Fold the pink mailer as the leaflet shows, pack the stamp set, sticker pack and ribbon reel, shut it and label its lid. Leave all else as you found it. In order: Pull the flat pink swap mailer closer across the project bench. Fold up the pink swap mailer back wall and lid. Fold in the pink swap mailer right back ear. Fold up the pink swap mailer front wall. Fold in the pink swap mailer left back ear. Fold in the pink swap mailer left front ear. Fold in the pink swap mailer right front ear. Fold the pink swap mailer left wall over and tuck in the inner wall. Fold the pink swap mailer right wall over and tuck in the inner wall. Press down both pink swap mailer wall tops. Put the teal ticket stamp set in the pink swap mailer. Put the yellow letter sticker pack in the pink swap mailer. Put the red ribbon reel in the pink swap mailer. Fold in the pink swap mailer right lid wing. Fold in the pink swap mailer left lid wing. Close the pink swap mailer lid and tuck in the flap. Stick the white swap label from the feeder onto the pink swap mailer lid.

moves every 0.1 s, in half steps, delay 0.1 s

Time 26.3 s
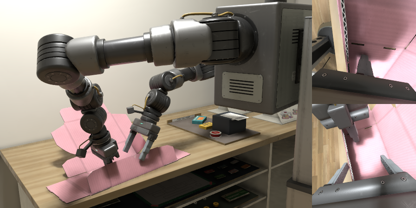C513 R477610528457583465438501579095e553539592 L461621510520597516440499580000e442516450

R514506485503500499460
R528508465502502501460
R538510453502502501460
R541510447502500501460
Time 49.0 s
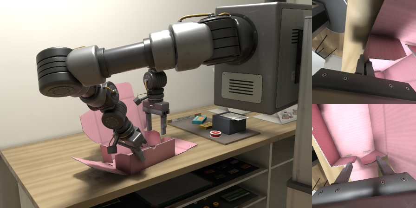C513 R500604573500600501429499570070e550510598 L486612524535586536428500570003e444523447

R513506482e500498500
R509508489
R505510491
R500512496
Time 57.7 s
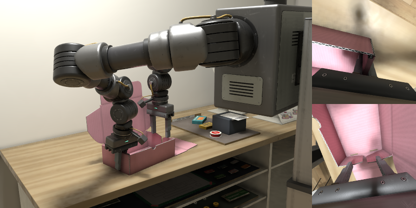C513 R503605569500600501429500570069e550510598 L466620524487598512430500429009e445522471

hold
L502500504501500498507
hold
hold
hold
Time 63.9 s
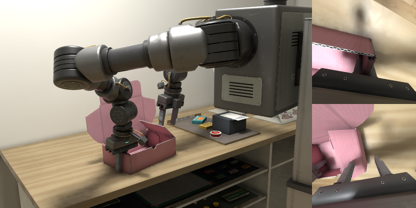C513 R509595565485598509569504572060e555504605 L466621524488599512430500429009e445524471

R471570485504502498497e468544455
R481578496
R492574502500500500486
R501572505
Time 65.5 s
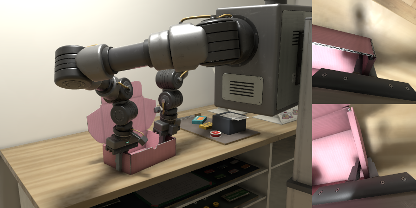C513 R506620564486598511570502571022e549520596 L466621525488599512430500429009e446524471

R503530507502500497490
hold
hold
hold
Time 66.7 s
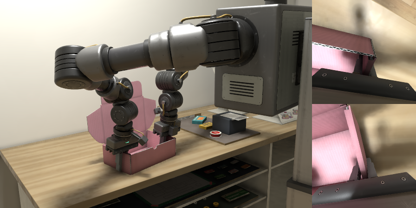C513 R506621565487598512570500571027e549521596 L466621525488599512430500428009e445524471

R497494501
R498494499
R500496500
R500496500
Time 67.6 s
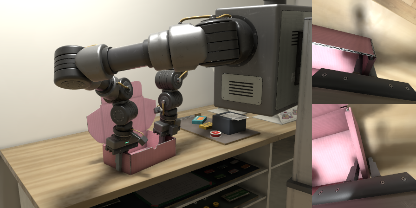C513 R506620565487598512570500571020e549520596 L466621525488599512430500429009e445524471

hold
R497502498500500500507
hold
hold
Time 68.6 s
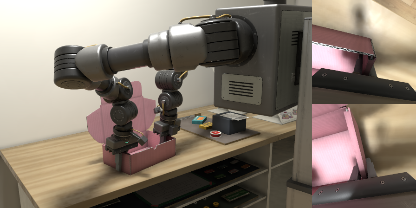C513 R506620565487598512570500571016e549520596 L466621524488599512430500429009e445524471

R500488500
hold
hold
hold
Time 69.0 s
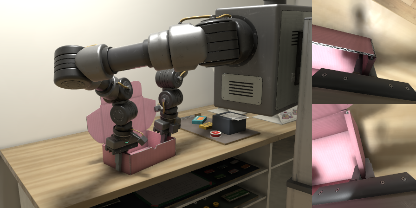C513 R507618565487598513570500571009e549519596 L466621524488599512430500429009e445524471

R497506498
R497518498
R498526499
R498534499 L499506502
R498534499
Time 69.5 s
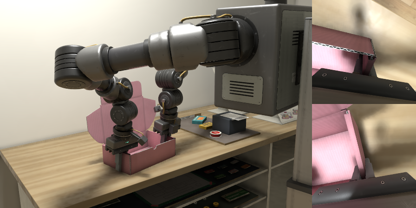C513 R507619565487598513570500572010e549520596 L466621524488599511430500428009e445524471

R498530499
hold
hold
R514512520498500499500 L515504521
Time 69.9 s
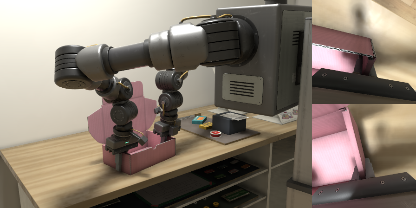C513 R507621565487598513570500571009e549521595 L466621524488599512430500428009e445524471

R530504543e527488541 L534504544502498501500
R547502570498498499500 L554502569e525506583
R556500582498498499500 L564504580502498501500e534506595
R563500589500498500500 L570504586502498501500
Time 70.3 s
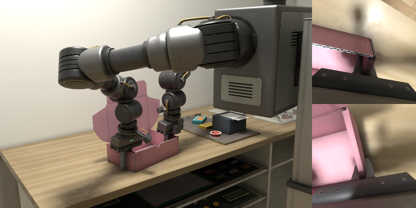C513 R513621574487598512569500572009e557518606 L473621533488599511431500427009e450524485

R564500587498498499500 L573504585502496501500
R561500585500496500500 L569504583
R557500580 L565504578502496501500
R550500572501498498500 L557504569
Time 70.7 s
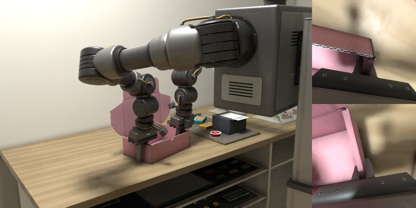C513 R526621592486598512567500574009e572516620 L487621549488599511433500426009e460527503

R542500558 L548502556
R523500535498500499500 L528502535
R507500511498500499513 L511502513500500500513
R498500499
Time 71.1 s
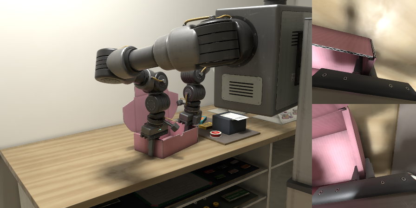C513 R533621602486598512566500575009e580515626 L495621559488599511434500425009e466528511

hold
hold
R502494501 L499496502
R500458500e499462502 L499456502e498450511
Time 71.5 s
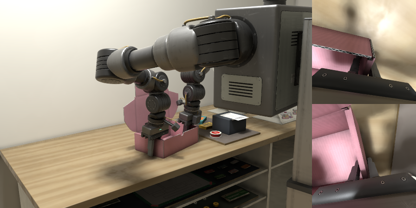C513 R533621602487598511566500575022e579515625 L495621559488599511434500425022e466527511

R498418499e502432504 L499412502e495408513
R499398497e507420504 L500392500e496386514
R505410496e511432502 L502408497e499404509
R501446498 L501446498
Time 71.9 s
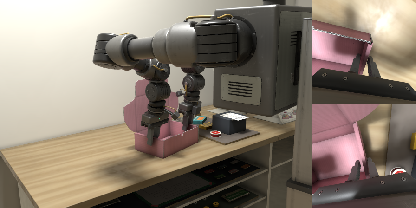C513 R533605601487598511566500575022e581501626 L495605559487599512434500425022e465508513

R499484502
L497500501
hold
R501500498500500500478 L500500500500500500478
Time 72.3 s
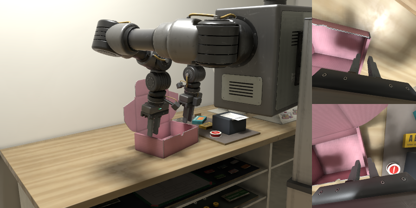C513 R532601602487598511566500575022e581499626 L495601559488599511434500425022e465506513

hold
hold
hold
hold
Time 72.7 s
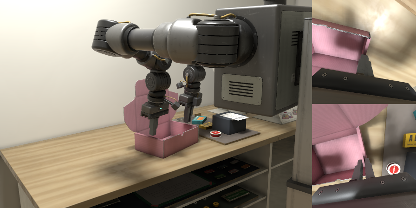C513 R533601601487598511566500575000e581499626 L495601559488599511434500425000e465506513

hold
R500502500 L501502498
R500510500 L501508498
R500518500 L500518500
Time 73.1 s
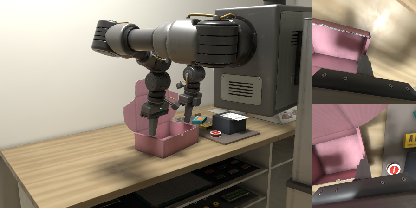C513 R533601601487598511566500575000e581500626 L495601559488599511434500425000e465506513

R500524500 L500524500
R500524500 L500524500
R502528501 L498528499
R502532501 L498534499
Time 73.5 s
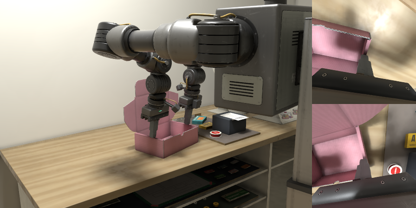C513 R532603601486598512566500575000e581502626 L495603559487598512434501425000e465508513

R502532501
R502532501
hold
hold
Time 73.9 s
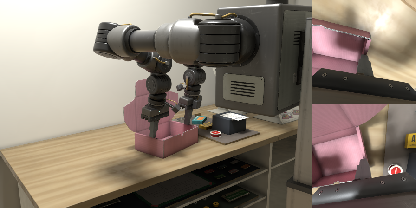C513 R532603601486598513566500575000e580502626 L495603559487598513434501425000e465508513

hold
R508500495 L504500493
R520470498 L508472486498496496530
R553460536 L506458474499472486500
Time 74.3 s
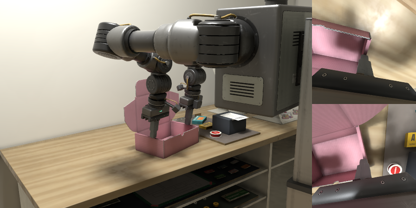C513 R534602601487598511566500575000e582500627 L496602558488599511435501424000e465507513

R588466578500504500540e613466549 L500460458502446473500
R604476606500516500540e634476549 L498472448502432466500
R591476622500532500540e625482537 L495478450503430464500
R563478628500552500540e596488522 L491482457501430463500
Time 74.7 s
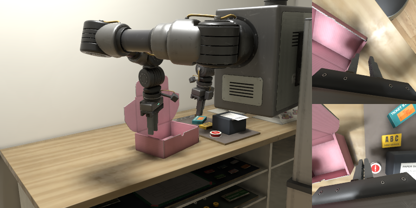C513 R552595620488598513574500567018e606495635 L496595549504599511473512404030e455507498

R543480631500568500540e566490511 L488484458502430462500
R527484630500578500540 L489486456502430462500
R516486626501580498500 L489486456503430464500e464520392
R505498620501578498500 L491488460503430464500
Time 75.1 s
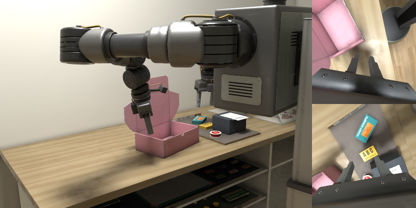C513 R559592646496599516597501523073e615494637 L493592540522596519525514404030e446511477

R494512611501576498500 L491490464503430464500
R485530591500570500500 L489496468502430462500
R477538566502558501500 L487498476503434464500
R484530535503534499500 L491500483502456478500
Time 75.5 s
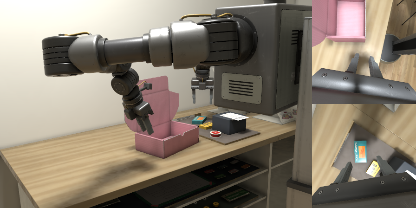C513 R557596666504599516597500474073e605500636 L491590534533588535570502428030e443517455

R492514509503512499500 L497500493501484491500
hold
hold
hold
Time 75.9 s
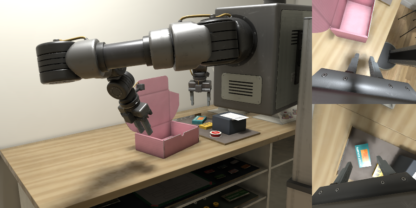C513 R556598667505598517595500469073e603502635 L491590533533587537575500434030e443518452

hold
hold
R497500498 L500500496
hold
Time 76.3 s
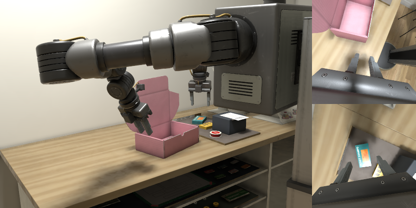C513 R556598667505598517595500469073e603502635 L490590533534587537575500433030e443518452

hold
hold
R494550499500506500500
R489596498500512500500
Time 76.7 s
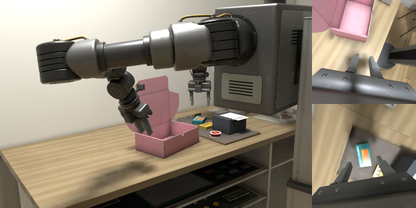C513 R555601667505598517595501468073e601504635 L491590533533587537575500433030e443518452

R494606499
R497574501500504500500
R500544500 L500500500
R501526498
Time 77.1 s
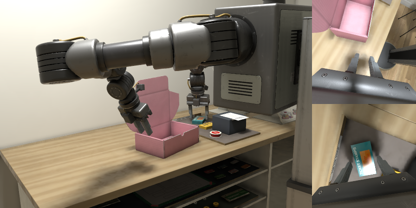C513 R554618667507598516593500464073e596516633 L490590533534587537575500433030e443518452

R501514498
R500506500500500500479
hold
hold
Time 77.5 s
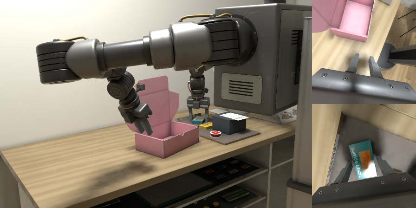C513 R554619667506598516593500464065e596517633 L490590533533587537575500433030e443518452

hold
R503494499
R502468501
R500434500
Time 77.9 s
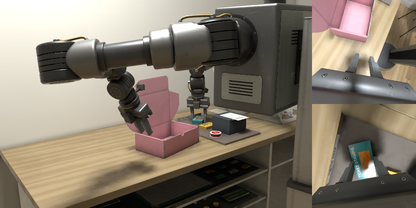C513 R554617667506598516593500464054e597516633 L490590533534587537575500433030e443518452

R498396499e520426510
R501380498e519414507 Le499498502
R501412498
R500464500
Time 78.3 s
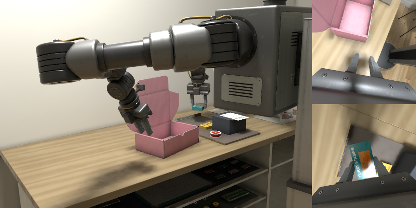C513 R554597666506598517593501464054e601502635 L490590533533587537575500433030e442518452

R500498500
hold
hold
hold
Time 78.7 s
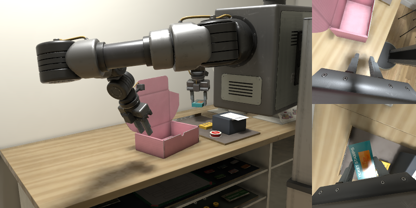C513 R554597667506599516593500464054e600501635 L490590533534587537575500433030e442518452

hold
R503498499
R504500500
hold
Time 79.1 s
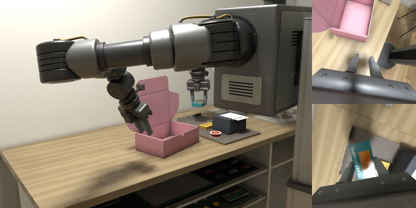C513 R554597666506598516593500464054e601501635 L490590533534587537575500433030e442518452

hold
hold
R513486443500482500500
R526474385500464500500
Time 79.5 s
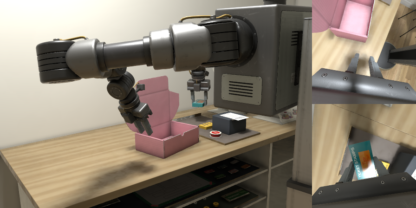C513 R555596663506599516595500468054e603500635 L490590533534587537575500433030e443518452

R519472346502444501500
R493486333500430500500
R460498329498420499500
R434506342498418499500
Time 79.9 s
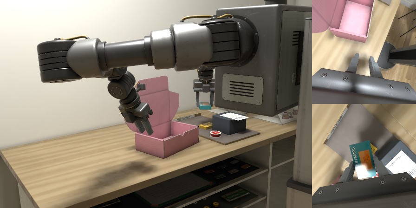C513 R555593631497598518599500513054e606496636 L491590533533587537575500433030e443518452

R417508358498416499500
R409508367498416499500
R406506384500426500500e391502452
R404508399499442502500
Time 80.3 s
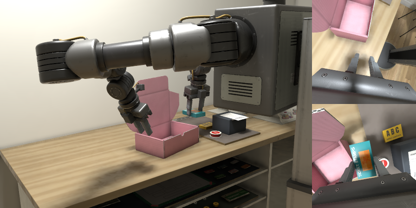C513 R537594604489598514577500564054e586497628 L490590533533587537575500433030e442518452

R413518423500464500500
R428532445e431538459
R453556474
R478580494
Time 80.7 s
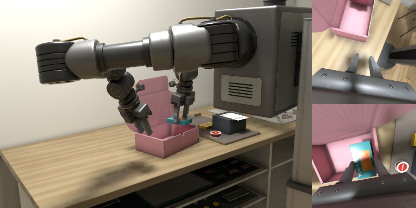C513 R522601592487598512566499575054e571504620 L490590533534586537575500433030e442518452

R495590504499500502500
R501586503
R501566503
R500546500
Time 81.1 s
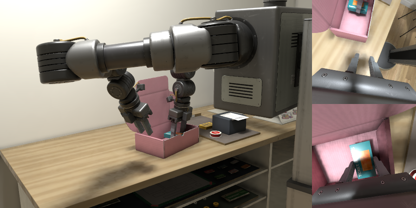C513 R521618593487598511566500575054e569517618 L490590533533587537575500433030e442518452

R502524501
R503510499500500500506
hold
hold
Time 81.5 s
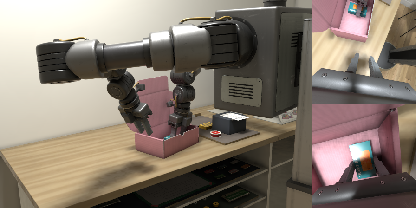C513 R521620593487598512566500575054e569519618 L490590533533587537575500433030e442518452

hold
hold
hold
R500498500
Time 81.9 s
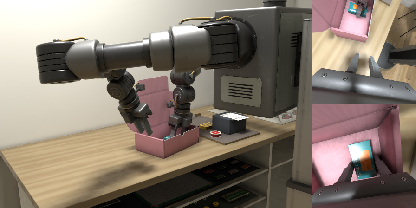C513 R521621593487598512566500575060e569520618 L490590533534587537575500433030e442518452

hold
R499500502
hold
R499500502
hold
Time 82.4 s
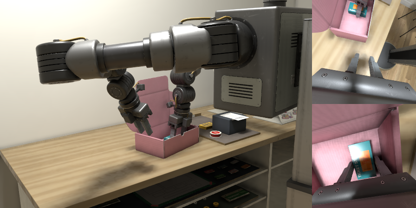C513 R521621593487598512566500575060e569520618 L490590533534587537575500433030e442518452

hold
R500494500
R500466500
R501434498
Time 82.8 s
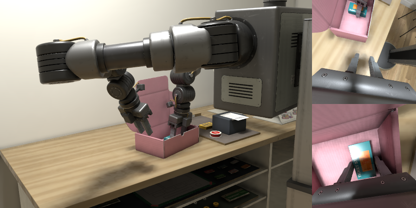C513 R521619593487598512566500575060e570518619 L490590533534587537575500433030e442518452

R504422498
R505428496
R508432495
R513436501
